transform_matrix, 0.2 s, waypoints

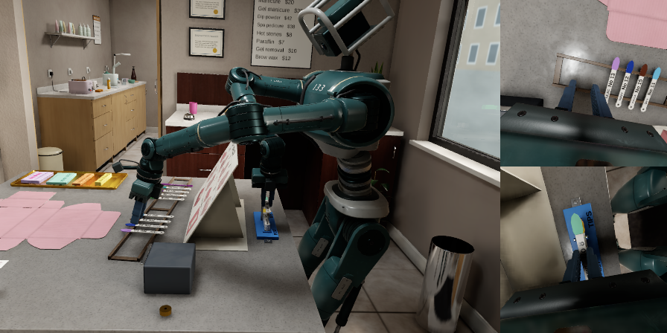R 245 7 90, 0 -28 -96, -100 -1 1, 12. L 628 174 98, 27 -3 -96, -10 -100 0, 28. Base. Camera 375 1177 547, -6 -96 -28, -100 4 5
right matrix: 0.011 -1.000 -0.003 0.245 -0.959 -0.010 -0.282 0.007 0.282 0.006 -0.959 0.090; gripper: 0.012
left matrix: 0.958 -0.099 0.269 0.628 -0.094 -0.995 -0.030 0.174 0.271 0.004 -0.963 0.098; gripper: 0.028
base: 0.000 0.000 0.000

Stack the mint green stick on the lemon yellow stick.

right matrix: 0.011 -1.000 -0.003 0.245 -0.959 -0.010 -0.282 0.007 0.282 0.006 -0.960 0.085; gripper: 0.000
left matrix: 0.958 -0.099 0.269 0.628 -0.094 -0.995 -0.030 0.173 0.270 0.003 -0.963 0.099
